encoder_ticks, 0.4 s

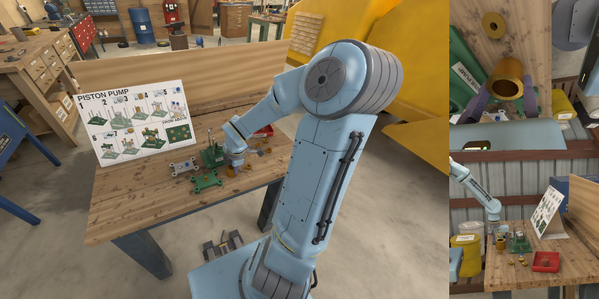R joints 52 19 52 131 -37 46 -84, 405 -50 46, 0 -1 -100, -100 0 0, 56. Torso joints 380. Base. Camera 17 153 572, 67 -28 -69, -38 -92 0
2639,2263,2638,3543,1632,2566,1092,56,380,0,0,2048

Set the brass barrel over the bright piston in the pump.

2716,2189,2703,3475,1709,2692,942,42,380,0,0,2048
